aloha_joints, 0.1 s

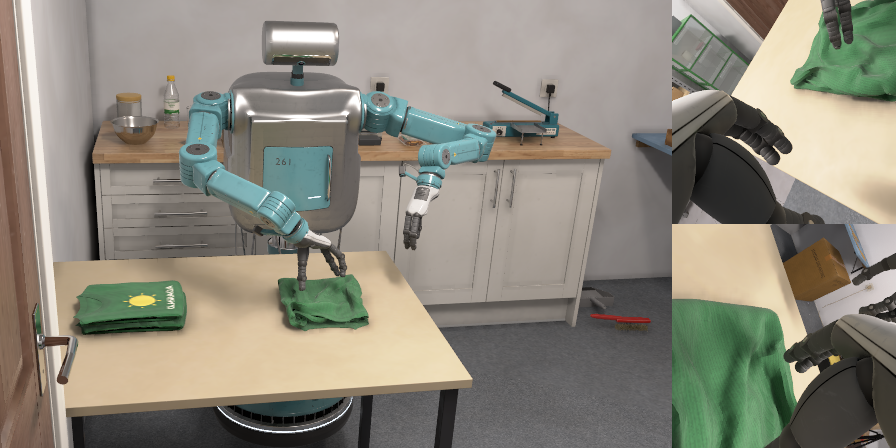R joints 85 15 -88 56 120 -64 -96, 565 -12 75, 20 17 -96, -50 86 5, 96, tips 16 -12 123, 21 106 124, 4 107 125. L joints 64 69 -60 123 65 -60 23, 470 248 130, 0 0 -100, -85 52 0, 60, tips 15 -9 124, 21 -84 125, 4 -84 125. Torso joints 275. Base. Camera 2236 -377 856, -91 22 -35, 21 98 5
[1.118, 1.201, -1.045, 2.153, 1.137, -1.042, 0.394, 0.62, 0.015, -0.009, 0.124, 0.021, -0.084, 0.125, 0.004, -0.084, 0.125, 1.492, 0.257, -1.531, 0.976, 2.100, -1.123, -1.671, 1.00, 0.016, -0.012, 0.123, 0.021, 0.106, 0.124, 0.004, 0.107, 0.125, 0.275, 0.000, 0.000, 0.000]

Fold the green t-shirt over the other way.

[1.128, 1.139, -1.052, 2.124, 1.097, -1.071, 0.428, 0.62, 0.015, -0.009, 0.125, 0.021, -0.084, 0.125, 0.004, -0.084, 0.125, 1.514, 0.323, -1.560, 1.087, 2.073, -1.026, -1.474, 1.00, 0.015, -0.012, 0.124, 0.021, 0.106, 0.124, 0.004, 0.107, 0.125, 0.275, 0.000, 0.000, 0.000]
